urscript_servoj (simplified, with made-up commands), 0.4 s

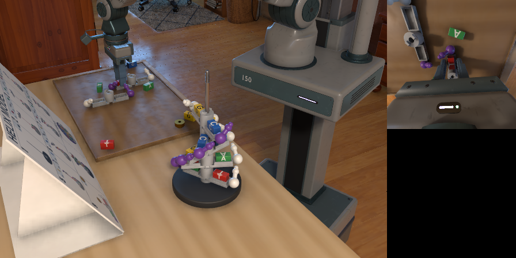R joints 12 53 -51 105 55 50 -71, 393 -378 35, 0 0 -100, -34 -94 0, 26. Torso joints 489. Camera 1116 574 598, -63 -57 -54, -67 75 -1
servoj([0.2148, 0.9301, -0.8875, 1.8354, 0.9522, 0.8729, -1.2368])
rq_move(195)
set_torso([0.489])

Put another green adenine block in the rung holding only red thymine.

servoj([0.1767, 0.8803, -0.9273, 1.8722, 0.9199, 0.8912, -1.2779])
